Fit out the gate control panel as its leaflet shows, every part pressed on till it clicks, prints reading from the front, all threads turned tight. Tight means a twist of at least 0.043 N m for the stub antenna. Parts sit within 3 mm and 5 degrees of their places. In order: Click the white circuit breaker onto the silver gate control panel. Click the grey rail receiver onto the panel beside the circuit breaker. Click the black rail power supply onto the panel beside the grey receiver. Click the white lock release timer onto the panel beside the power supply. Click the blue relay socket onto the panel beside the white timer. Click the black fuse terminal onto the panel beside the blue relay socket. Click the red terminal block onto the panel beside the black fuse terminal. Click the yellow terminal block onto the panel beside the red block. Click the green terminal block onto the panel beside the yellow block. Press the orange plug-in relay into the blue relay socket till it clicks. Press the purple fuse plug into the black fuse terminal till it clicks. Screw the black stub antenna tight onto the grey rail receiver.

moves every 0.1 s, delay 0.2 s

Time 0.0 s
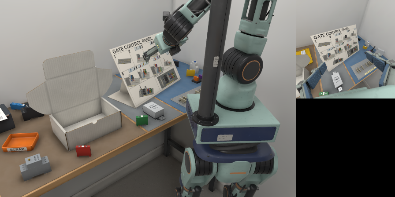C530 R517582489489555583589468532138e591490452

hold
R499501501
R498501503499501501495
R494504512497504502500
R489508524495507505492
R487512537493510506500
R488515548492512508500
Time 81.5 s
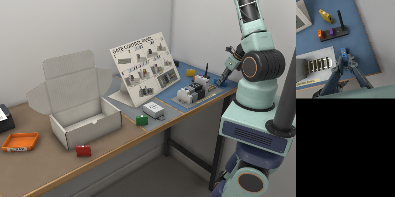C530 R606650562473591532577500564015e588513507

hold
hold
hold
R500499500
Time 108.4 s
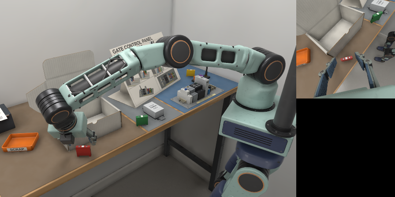C530 R444637414499583555600499504073e519558417

R500507503499501501500
R500512506
R499515507
R499516507
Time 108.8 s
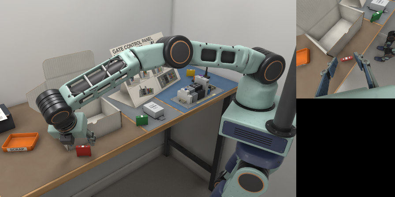C530 R444639414498584555600500503065e519558418

R500511504
R500505502500500500497
R500502500
hold
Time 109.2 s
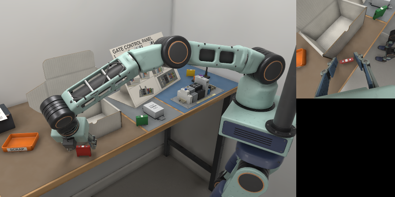C530 R444644417499584555600500503065e518559419

R500500500500500500477
hold
hold
hold
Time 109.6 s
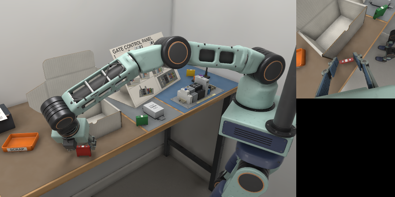C530 R444645417498584555600500503051e518559419

hold
hold
hold
hold
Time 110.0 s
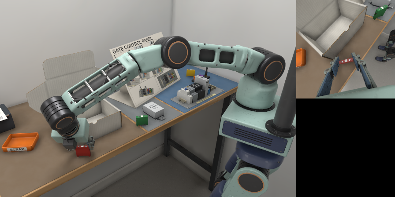C530 R444645417498584555600500503048e518559419

hold
R500498500
R501491500
R502482502
R507471506500501500500
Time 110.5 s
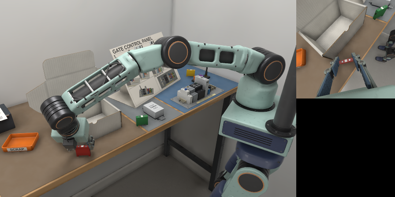C530 R444643417498584555600500503048e518558419

R513462512499503500500
R521458520499504500500
R529462527499506500500
R537473533499507500500
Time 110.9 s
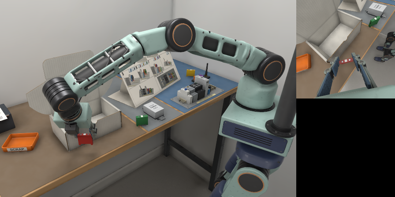C530 R449628422499584554600501500048e523542425

R542483538498508499500
R545491540498509499500
R547495542499509499500
R548496543499509499500
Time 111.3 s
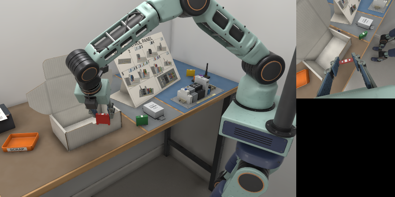C530 R466620438504586551599501489048e534521437

R547496543499509500500
R547497543499510500500
R547497543499510499500
R546497542499509499500
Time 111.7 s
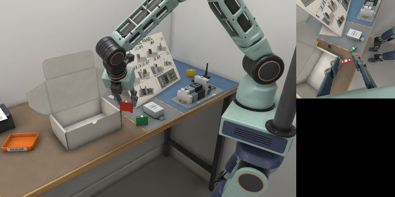C530 R487618457510586549597502476048e548508446

R546497542500509499500
R546496542500509499500
R547496542500509499500
R548496543500509499500
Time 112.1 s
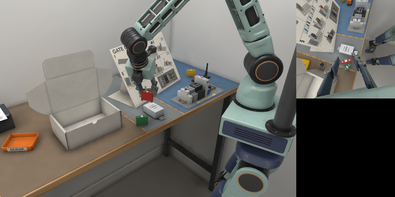C530 R507617475517587546593501463048e561500452

R547496542500508499500
R546496542500508499500
R547496543501509499500
R547496542501509499500
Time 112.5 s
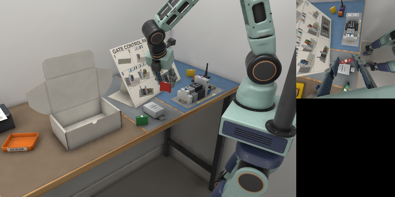C530 R527615494523587543588500452048e574494455

R547496542501509499500
R547496543501509499500
R546496543502508499500
R547496543502508498500
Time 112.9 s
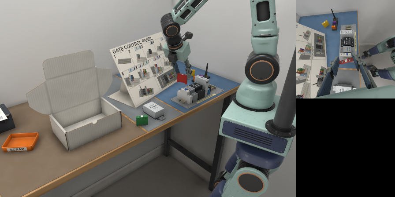C530 R547614512530587540580500440048e583492457

R546497542502508498500
R546501541502508499500
R543507539502508499500
R538521535502507499500
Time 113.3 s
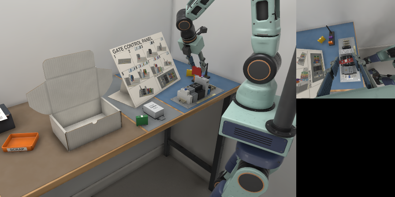C530 R567613530536586537572500431048e587492460

R530533530502505499500
R523541523502504499500
R516543516501503499500
R508535509
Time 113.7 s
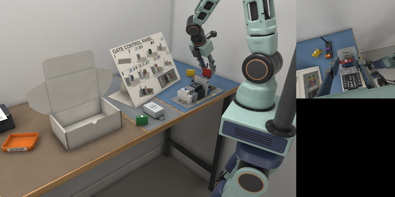C530 R581626543540585535565500424048e578496472

R502523504501500500500
R499512501
R499505500
hold
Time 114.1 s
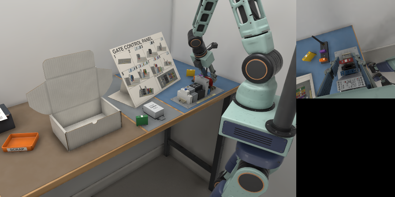C530 R584637546541584535564500424048e570502480

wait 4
R499501499
R498502497500501500500
R498504497
R499507499
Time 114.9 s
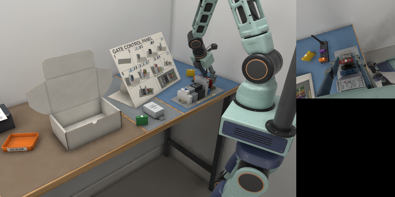C530 R583637546541584535564501424048e569502480

R500508500
R500508500
R500509500
R500509500
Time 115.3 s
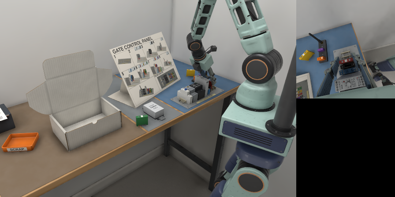C530 R583640545542584535564501423048e567504482

R500508500
R500508500
R500511501
R501514501
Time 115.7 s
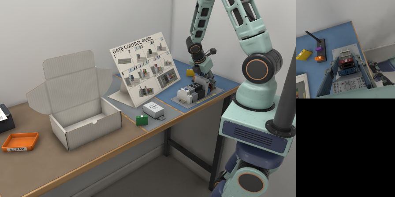C530 R583643545542584535564500423048e564506483

hold
hold
R500510501
R500506500
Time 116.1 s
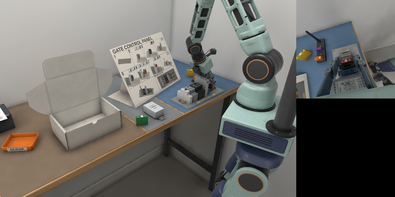C530 R583643545542584535564500423048e564506484

R500503500
R500501500
hold
hold
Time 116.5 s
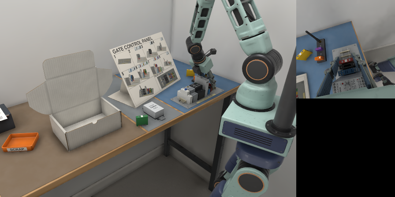C530 R583643545542584535564500423048e565506483

R500500500
R500499500
hold
hold
hold
R500499500500500500517
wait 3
